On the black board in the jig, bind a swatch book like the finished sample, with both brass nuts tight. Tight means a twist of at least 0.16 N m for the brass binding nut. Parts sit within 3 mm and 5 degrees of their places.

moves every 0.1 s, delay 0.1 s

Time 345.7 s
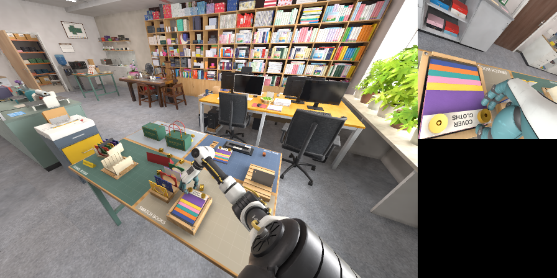C532 R475657374500600500411500454033t515523624i524571626m506571625r490540566l479539560e535616320 E454532

Rt500504501i500494500m500496501
hold
Rt500504500i500494500m500495500
Rt500506500i500494500m500494500
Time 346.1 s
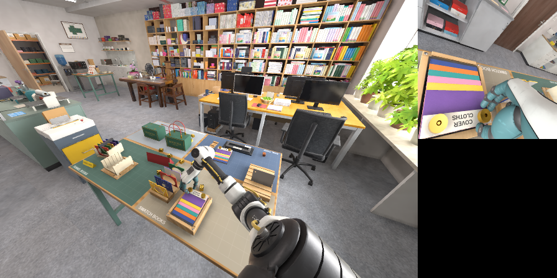C532 R475657374500600500411500454026t515526625i524566626m506568626r490540566l479539560e535616320 E454532

Ri500494500m500494500
R500498499t500502500i500494500m500495500
Rt500499500i500499500m500494500
Rt500506499i499497499m500498499l500500499
Rt501512497i499495498m500497498r500501498l500500498
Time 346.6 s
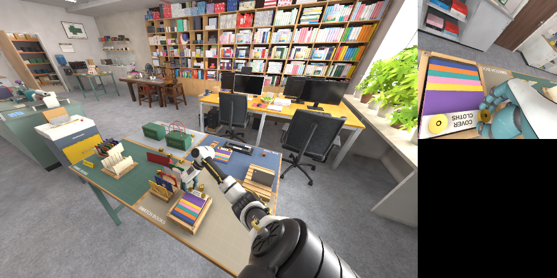C532 R475657374500600500411500454018t515528625i524561626m506561626r490540566l479539560e535616320 E454532

Rt501514496i499494498r500500497l501500497
R500499499500508500500t501512497m500496498r500500497
R500498499500521500500r500500497l501501497
R500498498500535500500m499495498r500500497
R500499499501546500500t502512497i498493498r500500497l500500498
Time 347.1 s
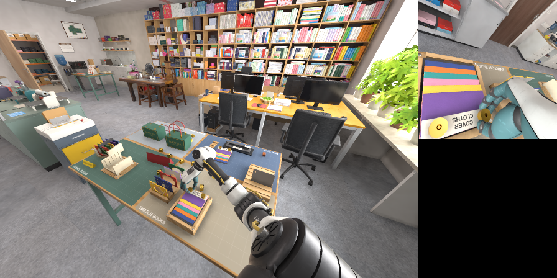C532 R475657374500600500406500465017t514530625i525561626m507562625r490540563l479539556e538617319 E454532

R500499499501551500500m499493498r500500497l500500498
R500499500501553500500m500493497l500500498
R499499500500553500500t502511497r500501497l500501498
R499499500500553500500
